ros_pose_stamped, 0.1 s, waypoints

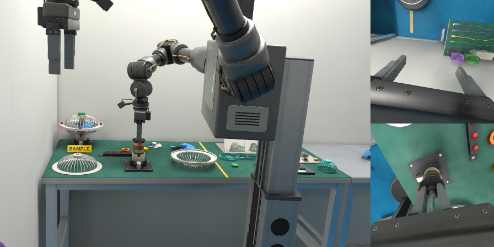R 366 -402 935, 0 0 -100, 2 -100 0, 21. L 498 392 1292, 0 0 -100, 0 100 0, 110. Base. Camera 300 1204 1368, -8 -97 -22, -100 6 7
right_pose: {position: {x: 0.3661, y: -0.4015, z: 0.9350}, orientation: {x: -1.000, y: -0.012, z: -0.002, w: 0.002}}
right_gripper: {position: 0.0209}
left_pose: {position: {x: 0.4976, y: 0.3919, z: 1.2924}, orientation: {x: 0.000, y: -1.000, z: 0.000, w: 0.000}}
left_gripper: {position: 0.1100}
base: {forward: 0.0000, left: 0.0000, turn_left: 0.000}

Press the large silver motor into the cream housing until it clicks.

right_pose: {position: {x: 0.3664, y: -0.4005, z: 0.9068}, orientation: {x: -1.000, y: -0.012, z: -0.002, w: 0.002}}
right_gripper: {position: 0.0000}
left_pose: {position: {x: 0.4968, y: 0.3926, z: 1.2926}, orientation: {x: 0.000, y: -1.000, z: 0.000, w: 0.000}}
base: {forward: 0.0007, left: 0.0000, turn_left: -0.001}
